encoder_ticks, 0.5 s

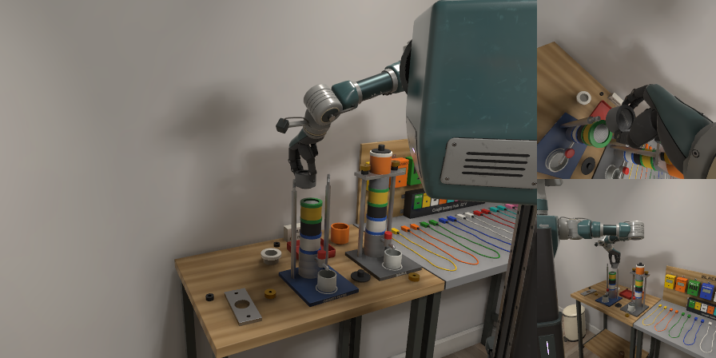R joints 82 105 -103 133 -142 80 -94, 317 -460 293, -14 -11 -98, 64 -77 0, 48, tips 15 14 124, 24 77 125, 6 77 125, -10 43 56, -22 42 51. Torso joints 857. Base. Camera 169 578 595, 22 -93 -29, -97 -23 -1
2980,3242,879,3567,435,2957,981,48,15,14,124,24,77,125,6,77,125,-10,43,56,-22,42,51,857,0,0,2048

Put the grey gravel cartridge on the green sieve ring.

2942,3234,834,3608,373,2957,1066,33,18,43,117,23,62,122,5,61,121,-10,43,55,-21,41,52,857,0,0,2048
